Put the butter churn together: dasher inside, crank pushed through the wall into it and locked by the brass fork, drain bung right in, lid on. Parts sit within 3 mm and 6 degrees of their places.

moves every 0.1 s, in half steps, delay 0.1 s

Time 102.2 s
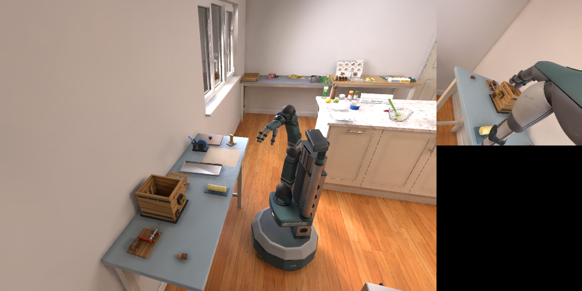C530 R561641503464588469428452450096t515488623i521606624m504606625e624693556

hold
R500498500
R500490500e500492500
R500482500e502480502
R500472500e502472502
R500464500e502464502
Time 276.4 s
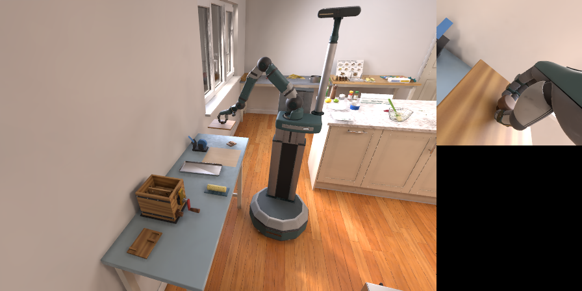C530 R505675664477596514414473543024t516527624i521565625m504566625e582555627

R576424518500510498500t500517495
R574422518502510498500
R574422518502510498500
R577424520502512498500
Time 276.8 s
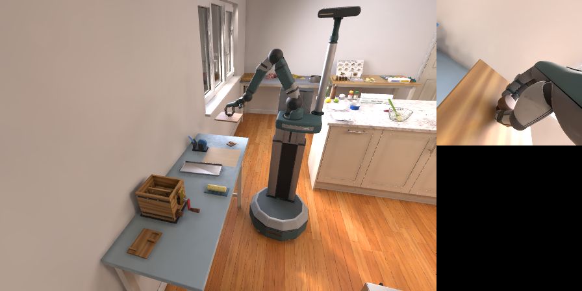C530 R518661667479596516416474547024t515527624i521565625m504566625e595546623

R572428518502512498500
R545454511
R519480506
hold
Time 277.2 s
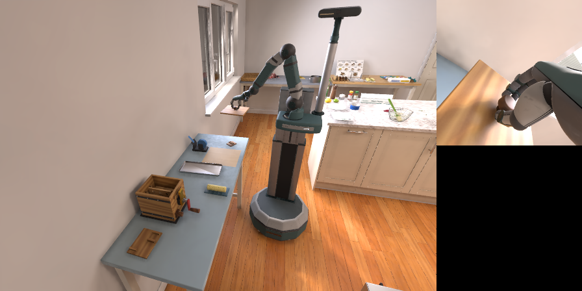C530 R530650669480596518419474552024t515527624i521565625m504566625e611539615

hold
hold
hold
hold
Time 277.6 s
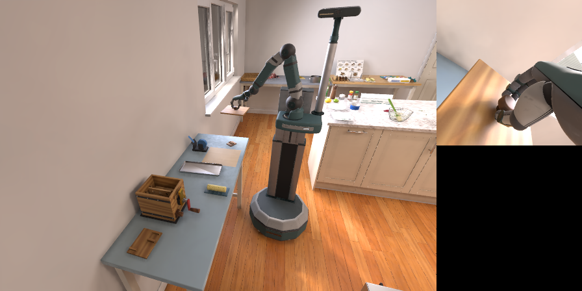C530 R530650669481596518419474552024t515527624i521565625m504566625e611538615

R500496502
hold
hold
hold
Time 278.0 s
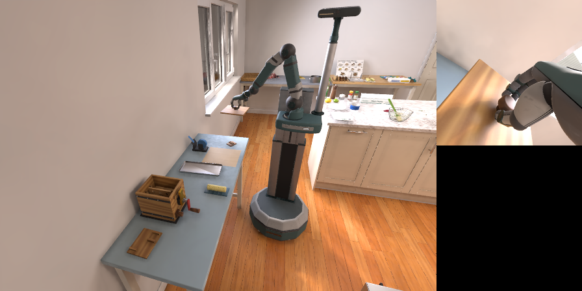C530 R530650670481596518419474552024t515527624i521565625m504566625e611538615

hold
B501500501
B505500501
B511500501
B517500501
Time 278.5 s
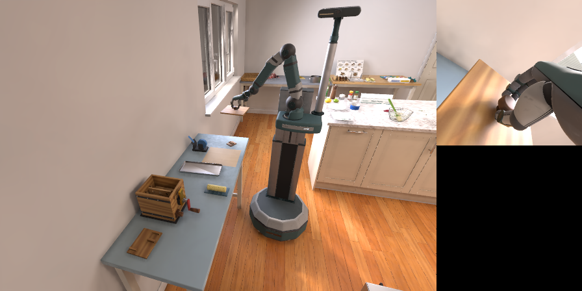C530 R529650669481596518419474552024t515527624i521565625m504566625e611538615

R500498496 B523500502
B528500502
B533500502
B539500503
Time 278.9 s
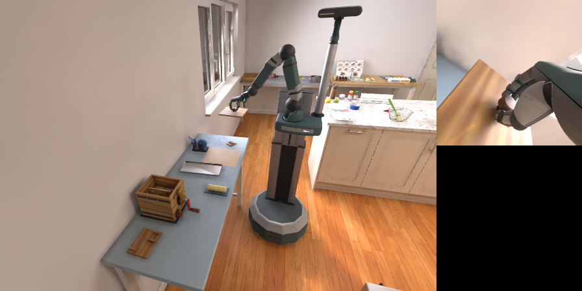C530 R525650659481596518419474552024t515527624i521565625m504566625e608538606

B544500503
B549500504
B553500504
B557500505
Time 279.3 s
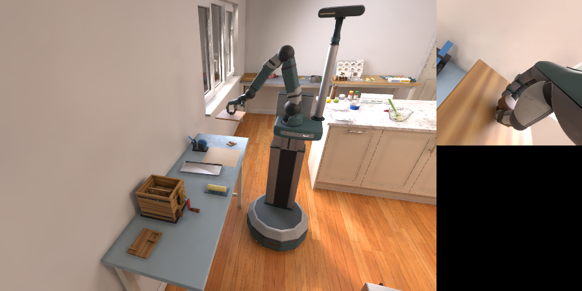C530 R518650640481596518418474551024t515527624i521565625m504566625e601538590

B561500505
B564500505
B568500505
B571501506
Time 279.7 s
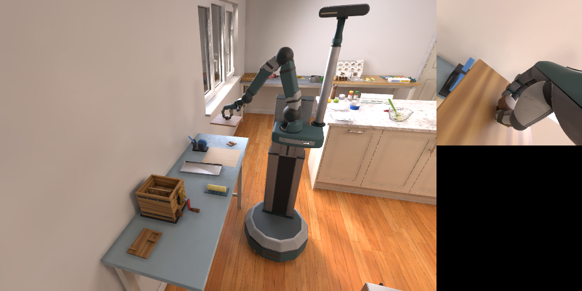C530 R507650611480596517417474550024t515527624i521565625m504566625e590538559

B573501506
B575500505
B576500503
B577500506
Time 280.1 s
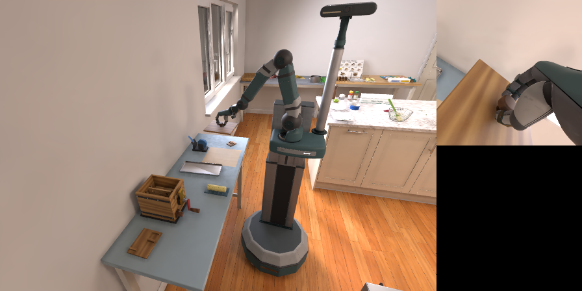C530 R495650580480596517417474549024t515527624i521565625m504566625e579538530

B578501507
B578501506
B577500505
B576500504
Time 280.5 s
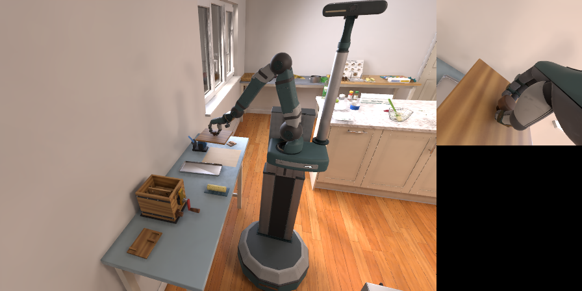C530 R485650551480596517416474547024t515527624i521565625m504567625e571538506

B575500506
B574501506
Rt502517495m500495498 B572500505
B569500504
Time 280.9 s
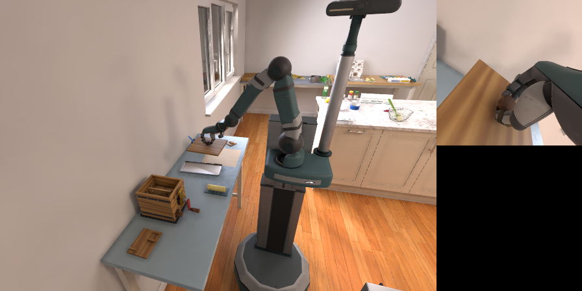C530 R473650516480596517415474546024t515527624i521565625m504567625e559538469

B566500504
B563501506
B559500505
B554500503
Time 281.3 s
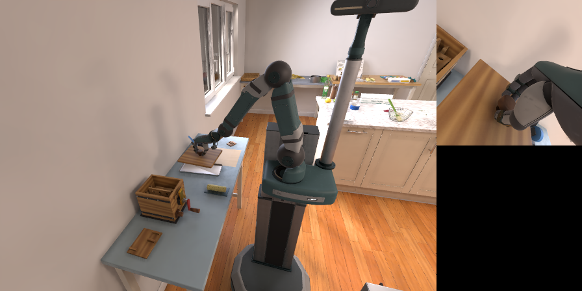C530 R466650492479596516414474545024t515527624i521565625m504566625e553538449

B550500503
B546500504
B541500503
B536500503
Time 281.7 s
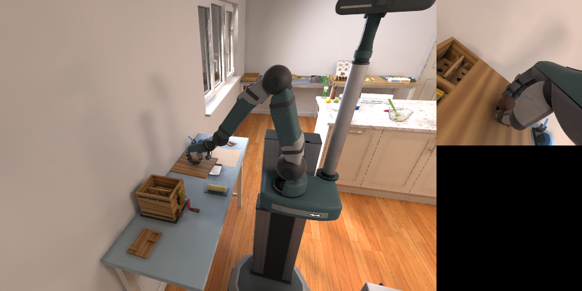C530 R460650472479596516414474544024t515527624i521565625m504566625e547538428

B530500503
B525500502
B519500501
B513500501
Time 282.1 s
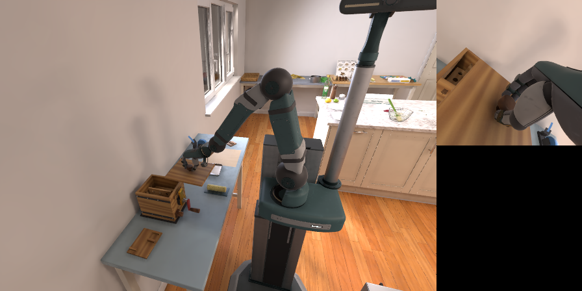C530 R456650460479596516414474543024t515527624i521565625m504566625e543538416

B507500501
hold
hold
hold
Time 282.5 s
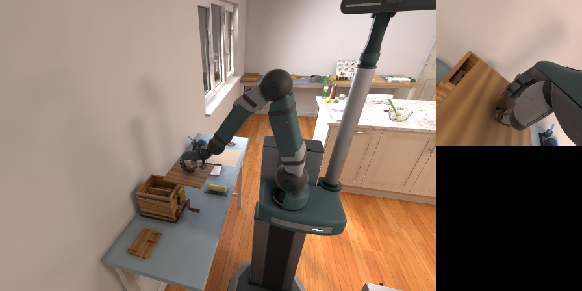C530 R455650457479596516414474543024t515527624i521565625m504566625e542538412

hold
R463502512500498500500
R426504526502496500500
R405508532502494500500
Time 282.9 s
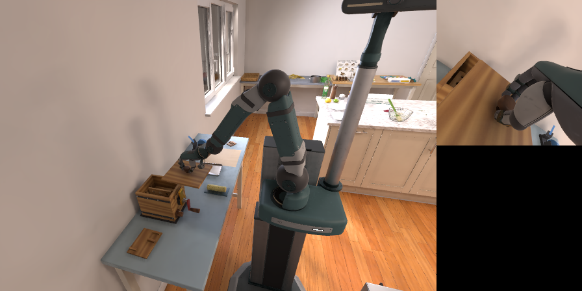C530 R448651460479596516413474542024t515527624i521565625m504566625e536540415

R405508530
R414506527502496502500
R420502527
R424502526502498502500
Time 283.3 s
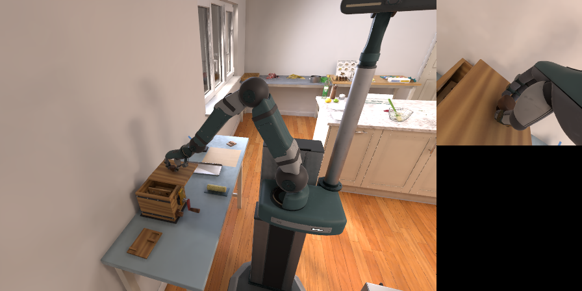C530 R430653466479596516412474539024t515527624i521565625m504566625e523547421

R430504524502498502500
R440512518502498502500
R451518513t500517496i500488497
R471530509
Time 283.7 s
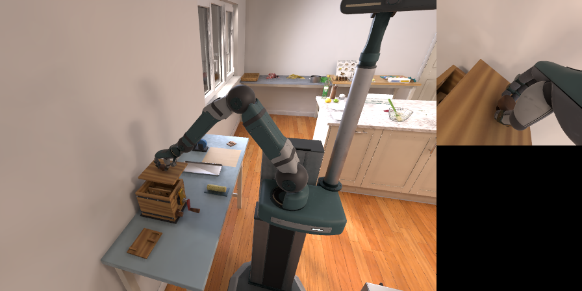C530 R418655470478596516411473538024t515527624i521565625m504566625e516552424

R490536503
R500524500
R502506500
hold
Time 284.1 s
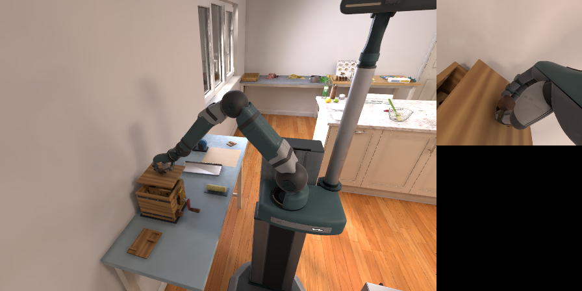C530 R415661471477596516411473537024t514527624i522565626m504567625e511557426

R502498500500500500500
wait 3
R500496498
hold
Rt502517495
hold
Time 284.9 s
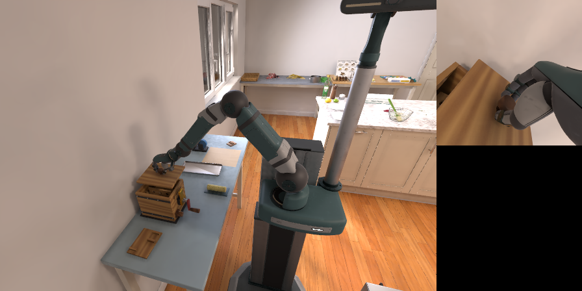C530 R415661471477596516411473537024t514527624i522565626m504567625e511557426

hold
R499504486498500500500
R495510472496500502500
R494516464494500503500
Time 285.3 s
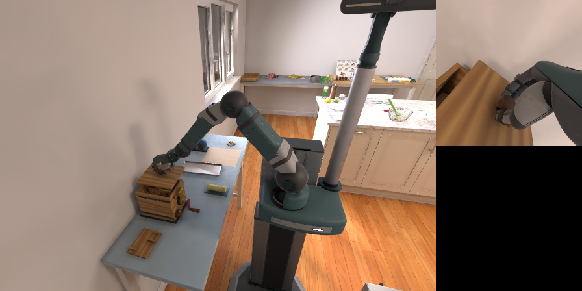C530 R415662469477596515411473538024t515527624i522565626m504567625e511557426

R492516467494500503500
R493518473494500503500
R496522480
R499524490
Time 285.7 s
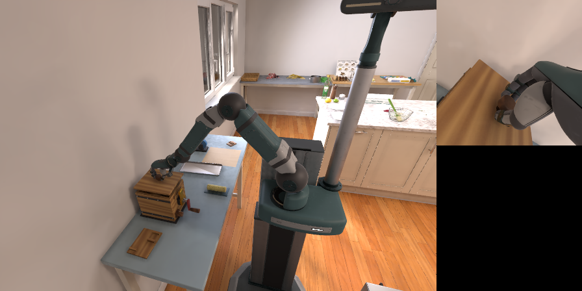C530 R413667462475596511412473539024t515527624i522565626m504567625e508559425

R500522496
R500518498
R502514498
R502506500500500500500
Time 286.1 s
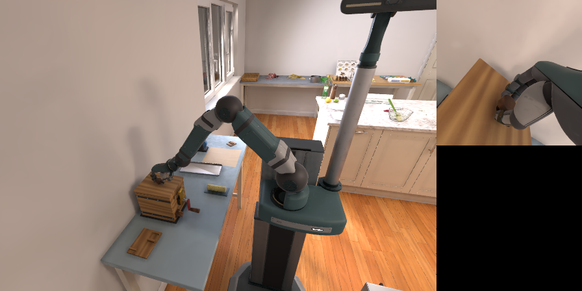C530 R413671462475596511412473538024t515527624i522565626m504567625e506561425

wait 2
R500502500t501509498i499494498m500497499
Rt501500500i500499500m500499500
Rt500498500i500502500m500502500
Rt500496500i500504500m500504500
Rt500489500i500513499m500511500
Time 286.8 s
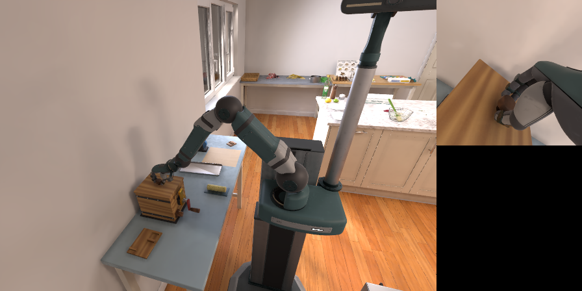C530 R413671462475596511412473538027t515526624i522567626m504568625e505561425

Rt500487500i499514499m500511500
Rt500486500i499508499m500506500
Rt500487500
R502506500t500488500i500498500
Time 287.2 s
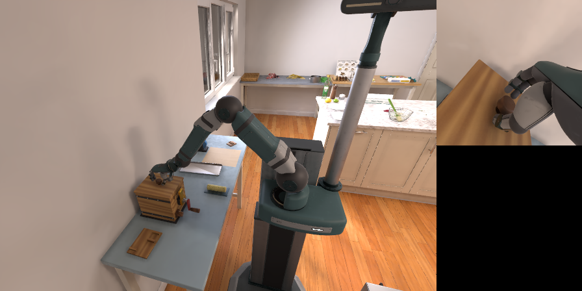C530 R413671462475596511412473538045t515518623i521579625m504578625e505561425

Rt500489501
R504498500
R504482498
R506462497t500493501
